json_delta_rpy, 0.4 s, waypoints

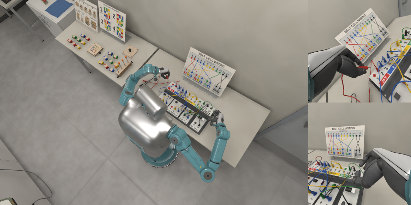R 376 -323 1061, 6 71 -70, 100 -9 0, 9, tips 17 30 106, 18 64 108, 7 44 75. L 452 156 1063, 6 -20 -98, -94 33 -12, 0, tips 16 -35 125, 17 -57 126, 6 -45 63. Base. Camera -136 -397 2387, 23 34 -91, 62 -77 -13

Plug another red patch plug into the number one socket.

{"right": {"position": {"x": 0.0, "y": -0.2, "z": 0.2}, "rotation": {"roll": 0.1, "pitch": 0.0, "yaw": 0.0}, "thumb": {"thumb_x": 0.0, "thumb_y": -0.2, "thumb_z": 0.1}, "middle": {"middle_x": 0.0, "middle_y": 0.1, "middle_z": 0.2}}, "left": {"position": {"x": 34.0, "y": -17.0, "z": -76.0}, "rotation": {"roll": 25.9, "pitch": -6.9, "yaw": -4.5}, "thumb": {"thumb_x": 2.6, "thumb_y": -16.1, "thumb_z": -5.2}, "index": {"index_x": 1.6, "index_y": 16.0, "index_z": -6.2}, "middle": {"middle_x": 0.0, "middle_y": 0.0, "middle_z": -0.1}}}
